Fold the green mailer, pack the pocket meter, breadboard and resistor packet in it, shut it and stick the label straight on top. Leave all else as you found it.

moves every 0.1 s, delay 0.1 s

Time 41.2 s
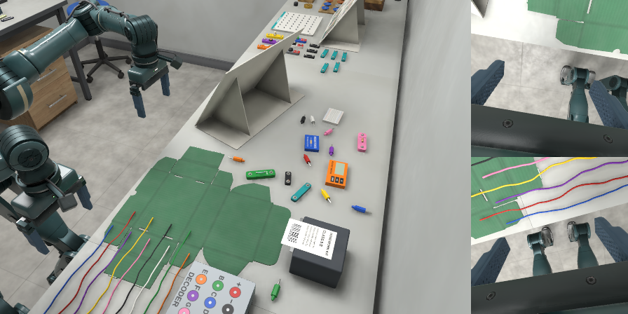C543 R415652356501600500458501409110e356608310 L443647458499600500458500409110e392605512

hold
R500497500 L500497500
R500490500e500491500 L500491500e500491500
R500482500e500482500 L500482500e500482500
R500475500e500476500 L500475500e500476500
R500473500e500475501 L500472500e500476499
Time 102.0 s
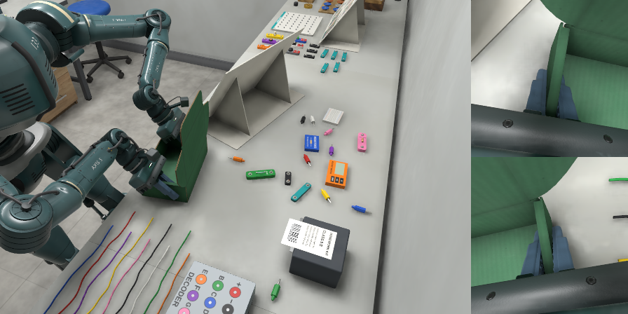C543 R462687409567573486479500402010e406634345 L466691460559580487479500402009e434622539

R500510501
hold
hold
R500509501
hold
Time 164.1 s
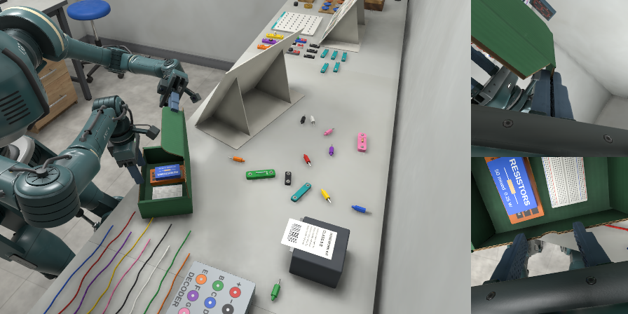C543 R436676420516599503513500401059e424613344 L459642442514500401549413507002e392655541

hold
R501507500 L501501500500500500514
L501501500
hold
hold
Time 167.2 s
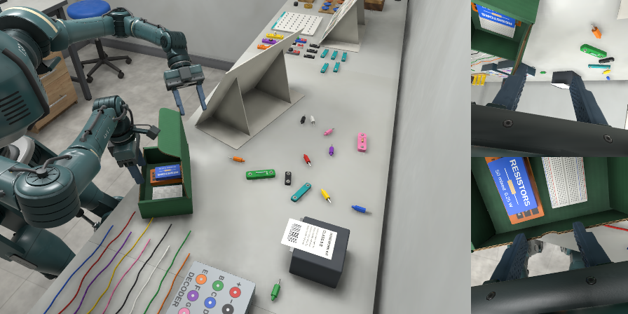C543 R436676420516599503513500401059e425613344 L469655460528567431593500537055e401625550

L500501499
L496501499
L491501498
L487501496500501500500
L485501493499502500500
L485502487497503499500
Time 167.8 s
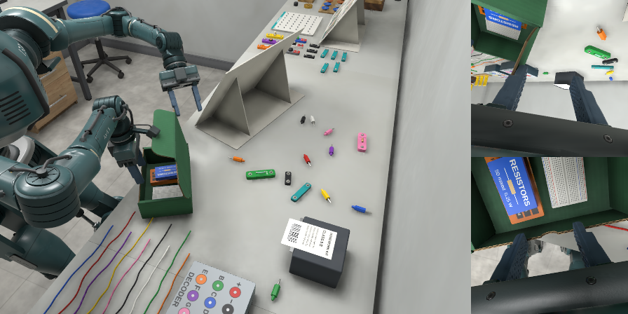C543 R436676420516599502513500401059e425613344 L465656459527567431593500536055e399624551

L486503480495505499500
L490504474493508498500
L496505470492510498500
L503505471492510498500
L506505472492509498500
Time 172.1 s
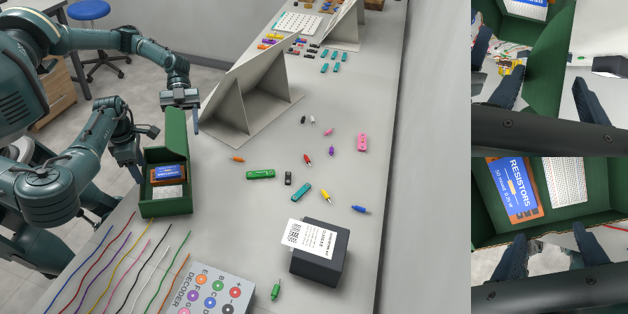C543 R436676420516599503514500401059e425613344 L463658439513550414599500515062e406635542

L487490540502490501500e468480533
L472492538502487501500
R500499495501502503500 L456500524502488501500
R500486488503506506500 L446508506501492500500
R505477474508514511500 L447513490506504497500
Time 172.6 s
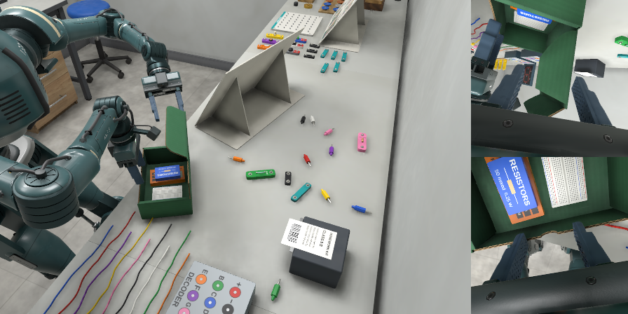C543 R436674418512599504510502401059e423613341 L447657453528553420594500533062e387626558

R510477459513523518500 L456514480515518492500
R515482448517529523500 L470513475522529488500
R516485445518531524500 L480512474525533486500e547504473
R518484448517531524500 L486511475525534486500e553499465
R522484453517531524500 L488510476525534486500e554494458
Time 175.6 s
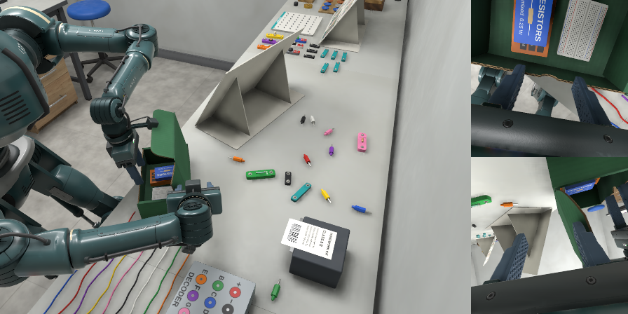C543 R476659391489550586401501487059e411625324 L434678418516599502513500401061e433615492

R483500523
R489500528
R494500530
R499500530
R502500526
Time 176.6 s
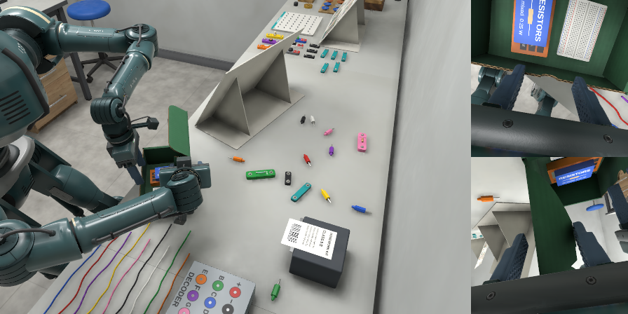C543 R470659409488550586401500486059e411626325 L434678419516599502514500401061e433615492

hold
R502501500e502497501
R503502500
hold
R501501500
hold
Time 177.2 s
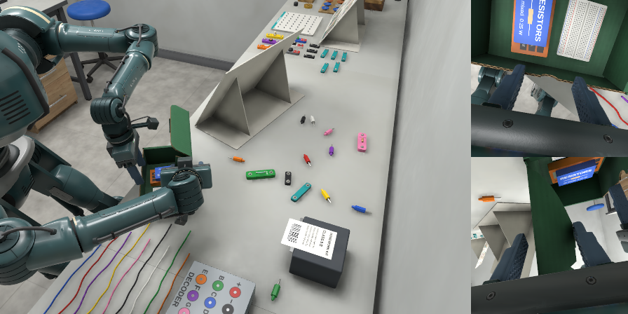C543 R471659409488550586401500486059e412626326 L434678419516599502514500401061e433615492

R501500500500500500460
R501500500500500500460
R501501500500500500460
R501501500500500500460
R501501500500500500490
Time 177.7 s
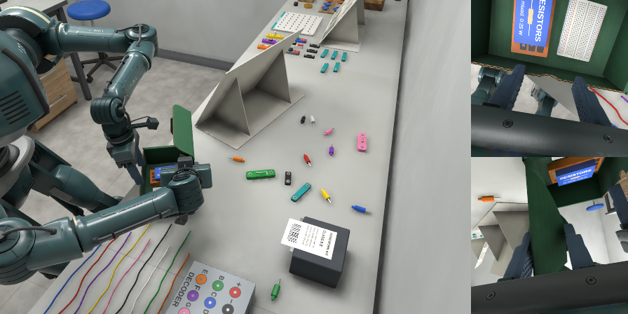C543 R471659409488550586401500486028e412626326 L434678419516599502514500401061e433615492

R501501500500500500490
R501501500500500500490
R500500500500500500474
hold
hold
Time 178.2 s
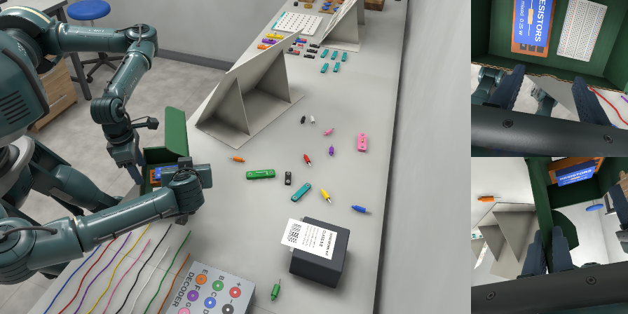C543 R470659409488550586401500486008e412626326 L434678419516599502513500401061e433615492

hold
hold
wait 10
R501500501500502500540
R501500501500502500540
R500500500500501500540
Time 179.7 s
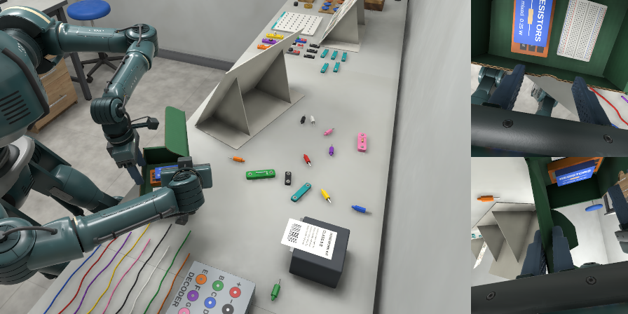C543 R470659409488550586401500486014e412626326 L434678419516599502513500401061e433615492

R500501500
hold
hold
hold
hold
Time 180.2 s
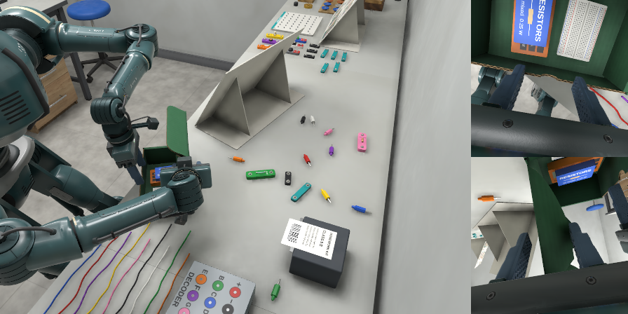C543 R470659409488550586401500486050e412626326 L434678419516599502513500401061e433615492

R502498492
R504494476
R508492462
R511493456
R517503465 L499496501498501500500
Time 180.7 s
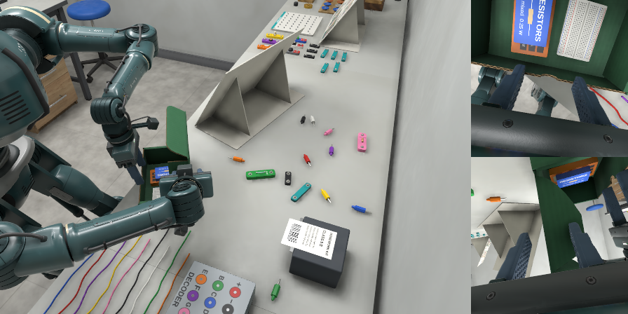C543 R472656398488550586401500486050e410625323 L434678419516599502513500401061e433615492

R524518481500499501500 L497478501496503500500
R524531502500495501500 L498457503489508497500
R516535520500492500500 L500443507480516494500
R509533528500491500500 L502438510474521493500
R505528528500491500500 L503436510472522492500
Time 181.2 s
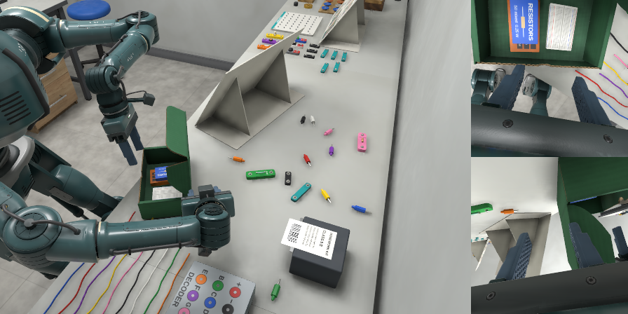C543 R482670397480549585403499477050e420630340 L434656421520594473492474404062e430609511

R503519519500494499500 L508439506472522492500
R501509509 L516443501472523492500
R501503501500500500500 L527449496472523492500
L537456493472523492500
L546473493472523493500
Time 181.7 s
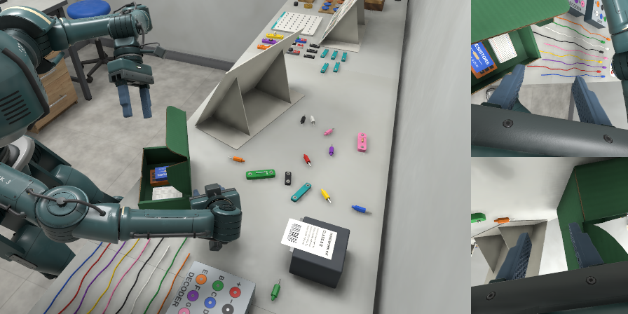C543 R483674402475549584404500472050e423632349 L442630422513569429456439434062e421614530

R500500500 L552495493472522493500e500554484
L549516495475518493500e500566470
L536531498482513495500e497557470
L521537500490508497500
L509536501
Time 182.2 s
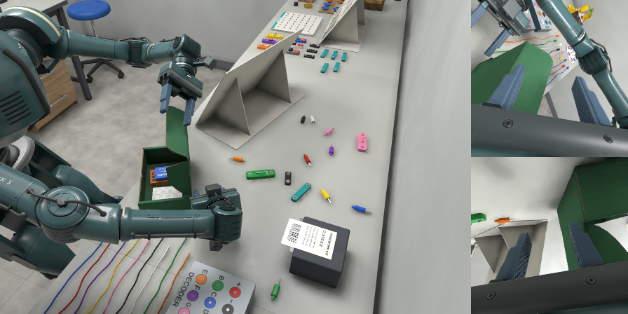C543 R483674402475549584404500472050e423632349 L465635420491533406435427480062e419642521

L503529501
L500516501
hold
L500500500500500500500
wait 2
R500500500500500500460 L491504499501502497500
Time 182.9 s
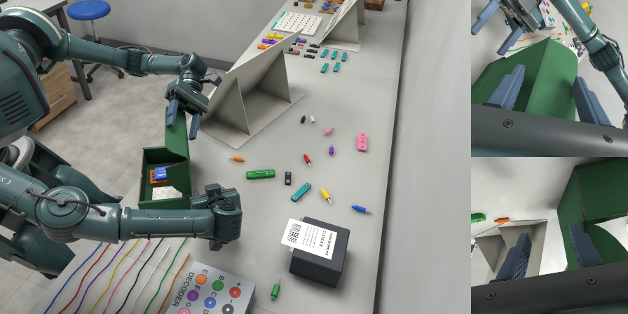C543 R483674402475549584404500472050e423632349 L466642420491532406434427481062e417646520

R500500500500500500460 L483508498503504493500
R500500500500500500460 L479511497504505492500
R499501501500500500463 L479511497505506492500
R496504505e498499495 L479513497506508491500
R492508509 L480514497508510490500
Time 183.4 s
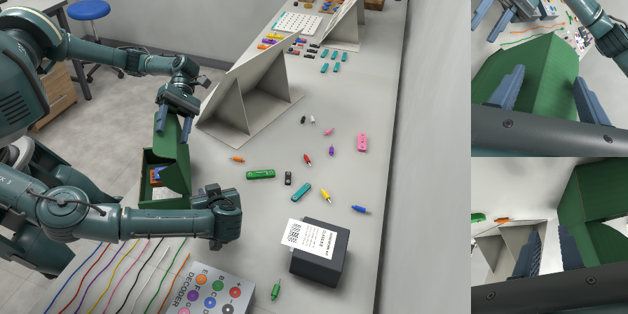C543 R483675402475549584404500472015e423632348 L457646419488539409424437483062e415647522

R489510512 L481515497510511488500
R489511513 L482517497511510486500
R489510512 L484519497511507482500
R489510512 L486520497511504478500
R487509511 L491522498511503478500
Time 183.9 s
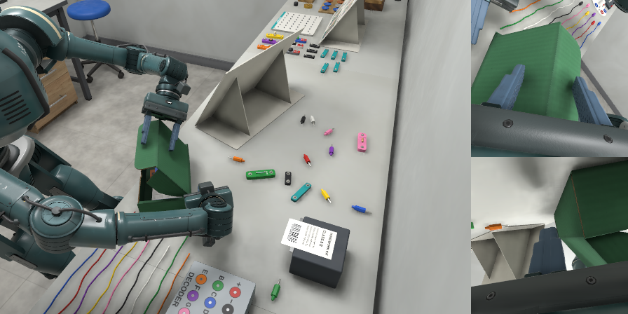C543 R478679408475549584404500472000e421635345 L449653417486555418410458487062e416645523

R488507511 L496523499511502479500
R492505506 L502524500512501482500
L504524500512501485500
L501523499514500484500
L497522499515499482500
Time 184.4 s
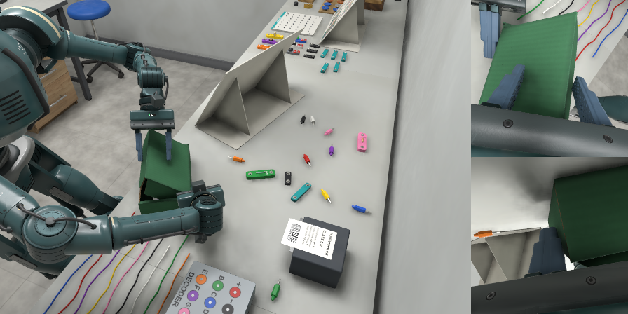C543 R473682412476549584404500472000e418637342 L446666417507573432401497487062e417643523

L494519498513499487500
L494517498510499494500e507497490
L495512499
L498506499502499501500
L499503500
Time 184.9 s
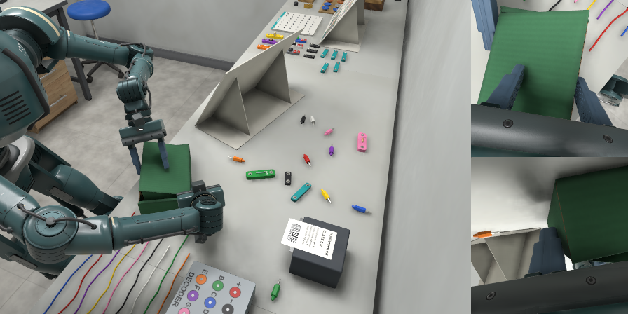C543 R473683412475549584404500472000e418637342 L444673416522581446402517487063e420642519

hold
L498503500500500504521
L492505499499501511500
L489508498498502516500
L491512499498501513500
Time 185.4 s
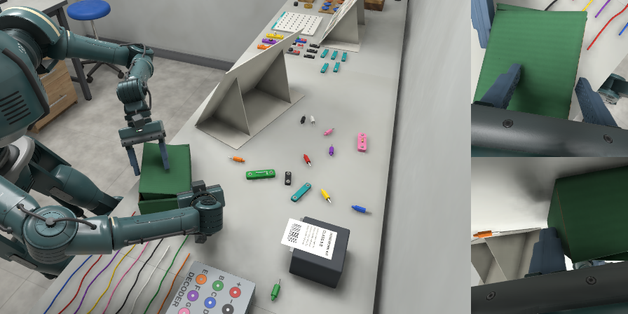C543 R473682412475549584404500472000e418637342 L442674416517582446402512487076e420642519

L495513499499500507500
L497510500
hold
hold
R507490493500500500532 L498488502501497504460
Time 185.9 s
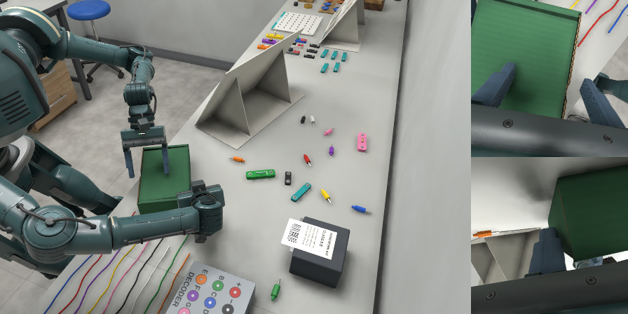C543 R473682412475549584404500472000e418637342 L440677416509582444401503488084e419644519

R512477486 L497473505502492506460
R512468481 L496470511502481508460
R507468480e502481491 L494483518504472510500
R504469479 L494492522505467511500
R501473481 L495496522505466511500
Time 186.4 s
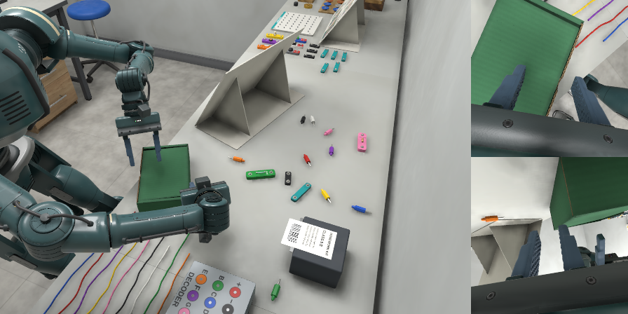C543 R477671405475549584404500472029e419631340 L439668421513586451407494464055e420640520

R499483488 L495499522505465511500
L494499522505465512500
L494499522505466512500
L494498522506466511500
L495496521506466511500e505492497
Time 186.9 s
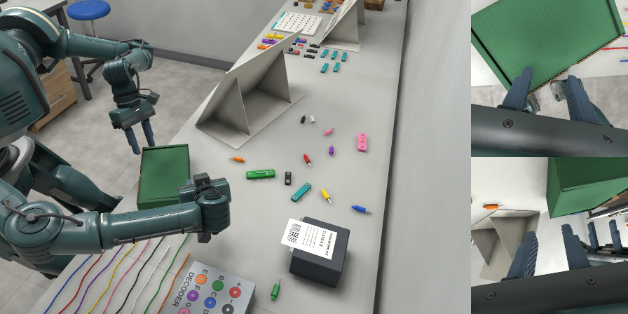C543 R477664400475549584404500472032e419627336 L436667432519594470447484417042e421639520

L495494519505466511500e508479499
L495491518505466511500e510466502
L495487516505466511500e510459503
L496485514505467511500e508458502
L496484513505469510500e505459504
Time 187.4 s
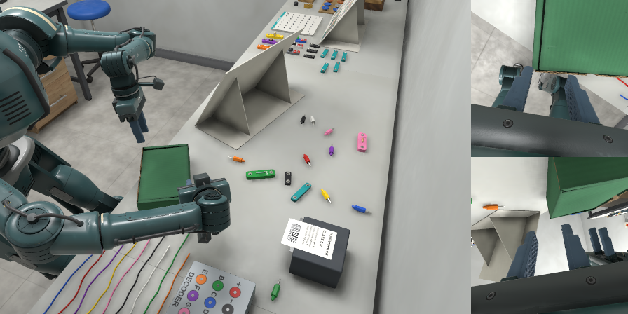C543 R477664400475549584404500472032e419627336 L433662443510599492514491401042e425623521

L497486511504475508500e502473503
L498490508502482506500e500487502
L499496504501491503500
L500499501
hold
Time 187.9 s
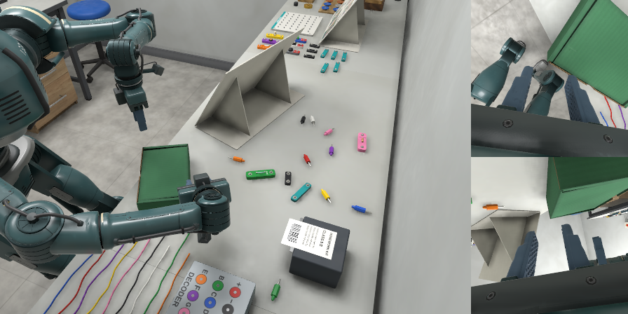C543 R477664400475549584404500472032e419627336 L432657447500600500546500411042e426615521

hold
hold
R502502500500501499500
R506506502499502496500
R512511504497504492500
R519515506496507488500
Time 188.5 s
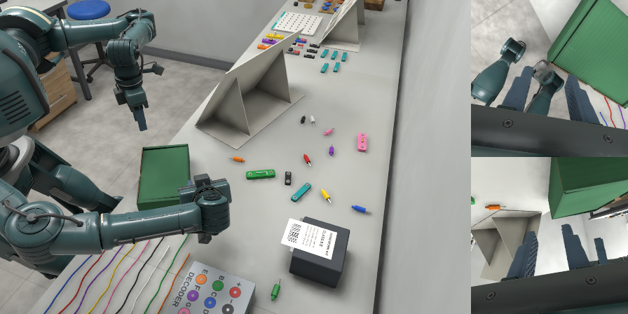C543 R479665401479551584404503474032e418628336 L432657447500600500546500411042e426615521

R526518506495509483500e497510499
R533519505494510479500e496513500
R539517504494511475500e495514500
R543511501494512471500e494513498
R545503499494513468500e493514497
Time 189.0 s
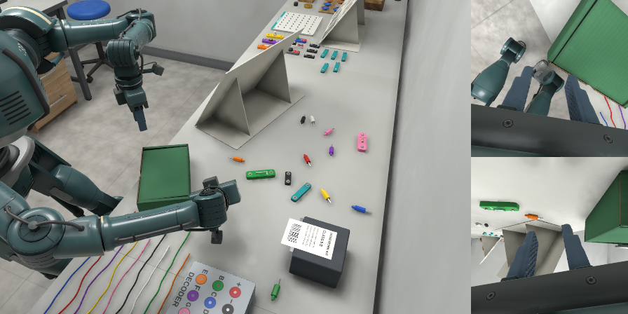C543 R495674403513560579407536488032e417634336 L432657447500600500546500411042e426615521

R545494496495513466500e492514496
R543485494495513465500e492514497
R539477492496512465500e492513497
R532471492496510467500e493512498
R525469492497509470500e494511498
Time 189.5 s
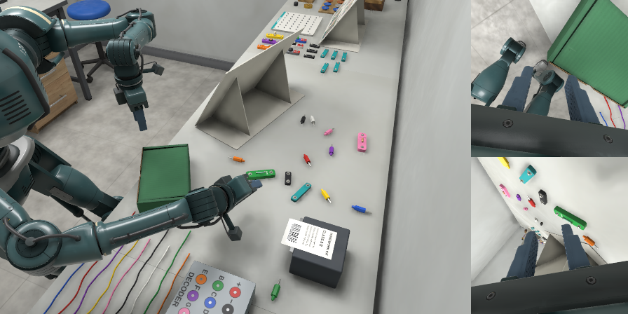C543 R515669401558547567438579499032e414639335 L432657447501600500546500411042e426615521

R518469493498508474500e494509498
R511474494499506479500e495507499
R507480495499504485500e496505499
R504488497499503492500e498503500
R501495499500502497500e499502500
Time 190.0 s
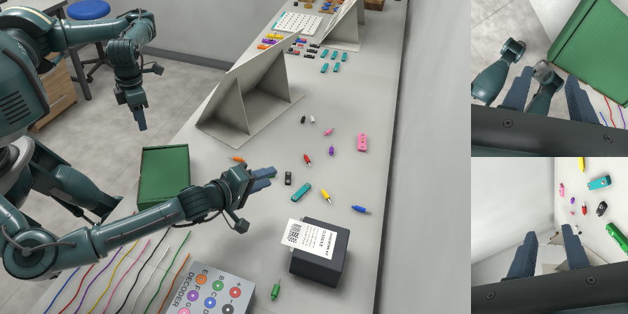C543 R524655397580519556476597500032e411643335 L432657447501600500546500411042e426615521

hold
R500501500
hold
hold
B502504494
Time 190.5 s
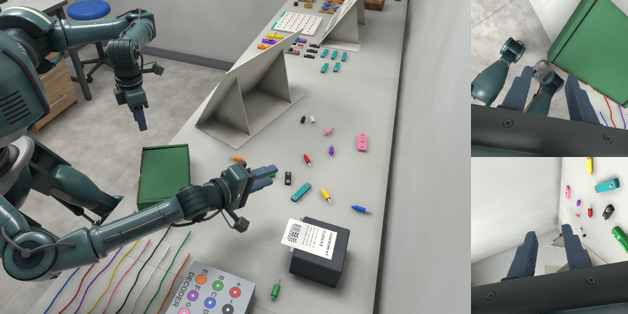C543 R524654397582517555479598501032e411644335 L432657447500600500546500411042e426615521

B504510485
B507517473
B510523464
B513529455
B515532450
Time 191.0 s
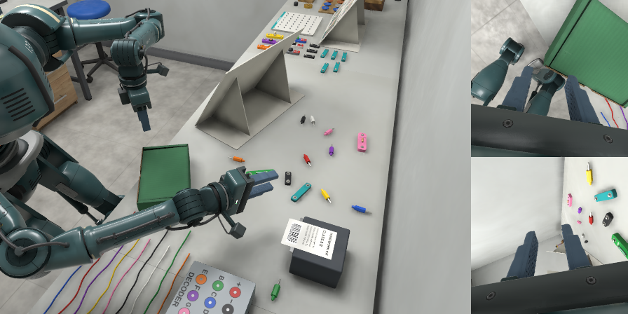C543 R524654389586517548479598503032e405644337 L436657447501600500538500407042e439615521

B516534447
B516534446
B516533448
B514530452
B512526459
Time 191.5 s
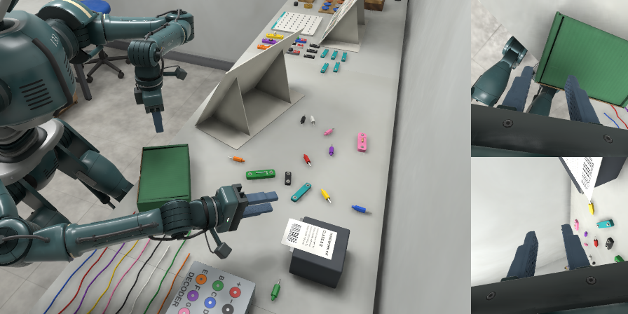C543 R522654372594517531480598506032e396644344 L447657446500600500520500402042e464615518

B509520469
B506513479
B503506490
hold
hold
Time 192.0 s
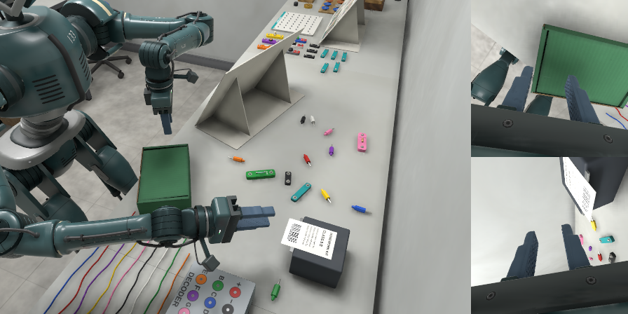C543 R520654365596517523480598508032e393644346 L452657444500600500511500401042e472615516

hold
hold
R504512502
R508523503
R511531504500499500500
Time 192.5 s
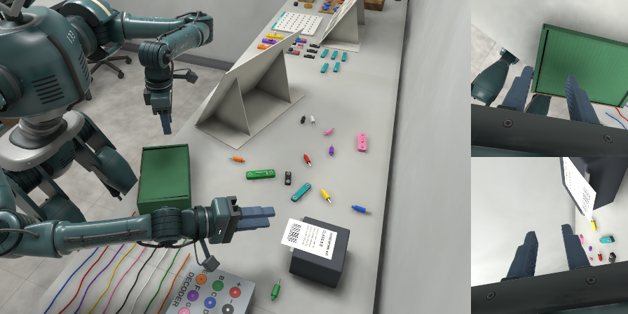C543 R521655365596517523481598508032e393645347 L452657444500600500512500401042e472615516

R511529504
R511528505
R513524504
R515518504
R516511504
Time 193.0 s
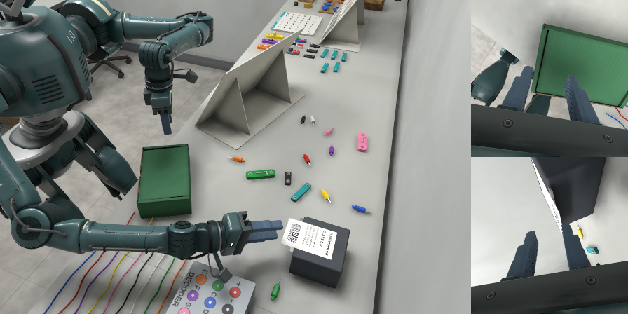C543 R527670367596517524480598508032e400655361 L452657444500600500512500401042e472615516

R517505504
R516503504
R510501502
hold
R500500499
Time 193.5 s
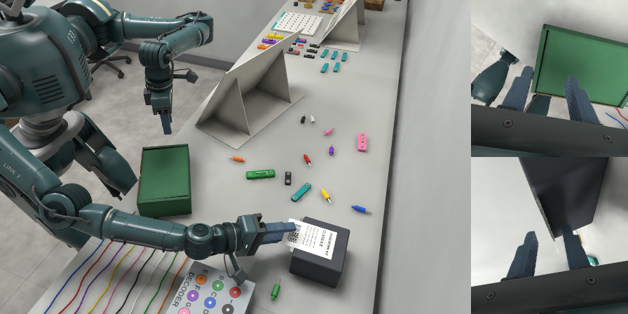C543 R534674369596517524480598508032e409653371 L452657444500600500512500401042e472615516

hold
hold
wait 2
R499500500
hold
hold
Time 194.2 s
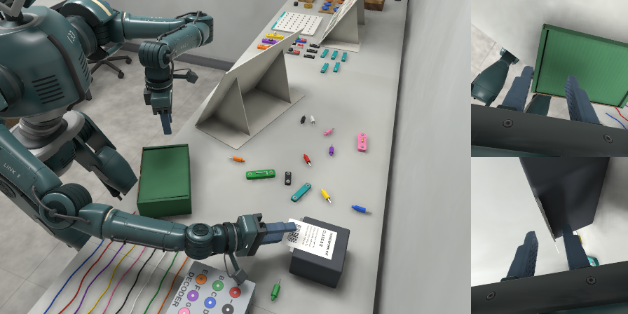C543 R534674369596517524480598508032e409653371 L452657444500600500512500401042e472615516

hold
R500500500500500500468
hold
hold
hold
hold
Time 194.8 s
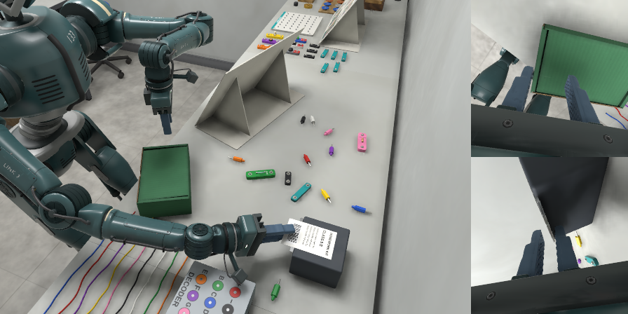C543 R534674369596517524480598508011e409653371 L452657444500600500512500401042e472615516

hold
R500502500
R500497500
R499489500500500499500
R496480501499500497500
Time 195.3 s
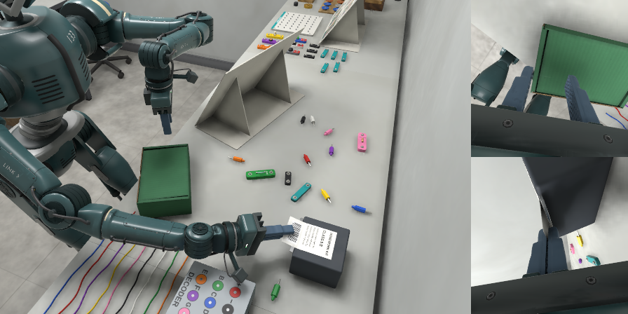C543 R534673369596517524480598508000e408653370 L452657444500600500512500401042e472615516

R489476503498500496500
R482473507497500494500
R478476509497500493500e475503472
R478480509498499493500e477499475
R484485507499499495500e484497482
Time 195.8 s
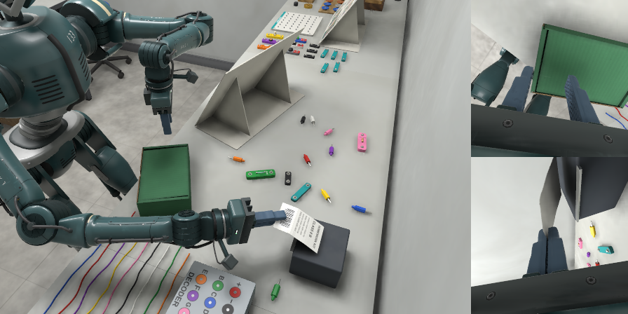C543 R527659372597509523490599503000e397654357 L452657444500600500512500401042e472615516

R492492504e493499492
Re498501499
hold
hold
R489500506500498500500
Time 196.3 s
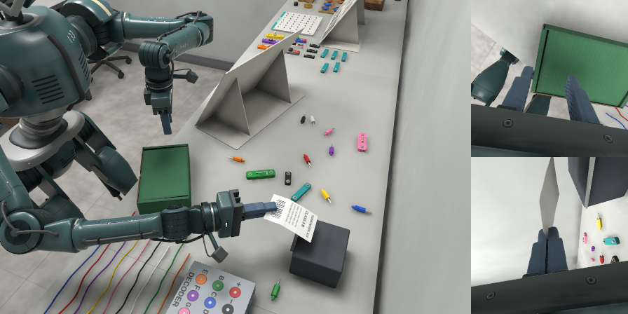C543 R524656373597506523493600503000e395653355 L452657444500600500512500401042e472615516

R478500512500496500500
R472500514500495500500e480485473
R472500514500495500500e479493480
R473499513500496501500e478507491
R472499515500496501500e477516498
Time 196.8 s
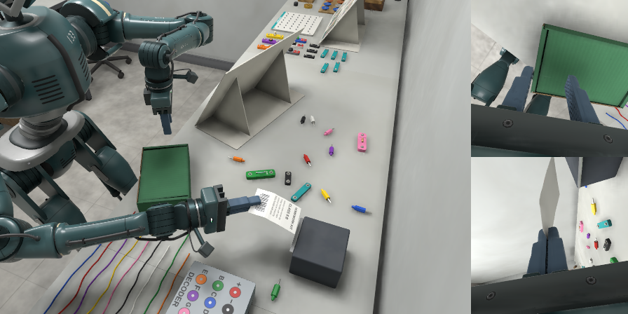C543 R514656378595506529494600502000e388650347 L452657444500600500512500401042e472615516

R463497519501494500500e471514496
R451498525501492500500e462511492
R443498529500490501500e458506489
R440498531500490501500e458500487
R440498531500490500500e459494487
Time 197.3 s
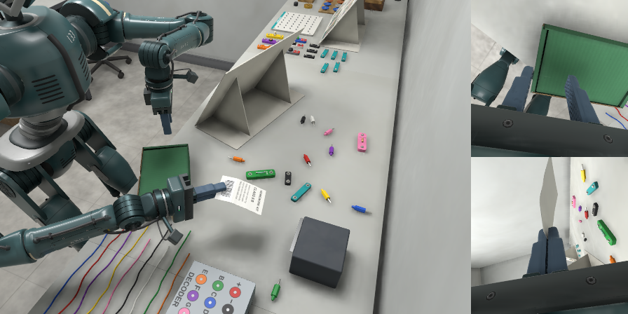C543 R489656390591507542491600501000e366657343 L452657444500600500512500401042e472615516

R440498531501490500500e461490487
R441498532501489501500e464486487
R441500533500489501500e467482487
R444505535500489500500e473483490 L502499490
R448513538500489500500e479488494 L506500476
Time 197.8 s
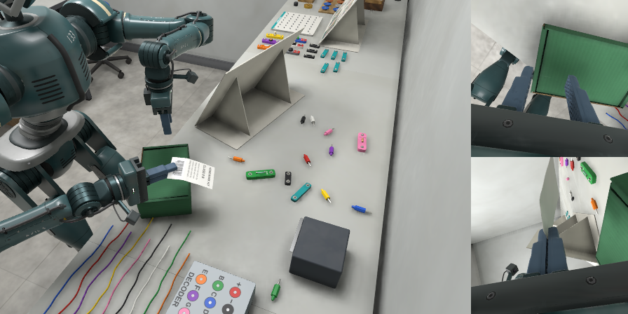C543 R461655405583508556490600500000e350652338 L452657444500600500512500401042e472615516

R459518536501491501500e488496499 L509500463
R471518530501493501500e495501501 L510500458
R484513520500495500500e500502501 L509499462500499500500
R494506509e502501500 L507500471
R499501502e501499499 L504500483
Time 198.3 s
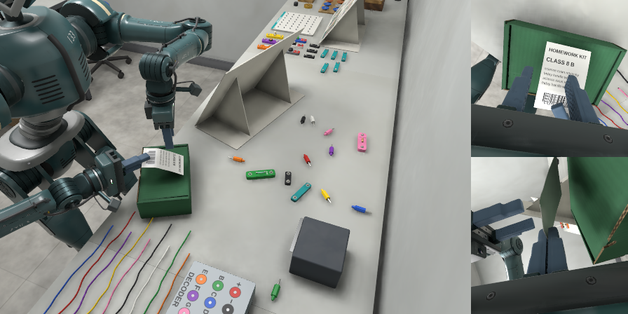C543 R442663421574508567490599499000e344651338 L456657426500600500512500401042e471614497

Re501499499 L501500493
hold
hold
R499509499 L502508500
R497518497 L504517500
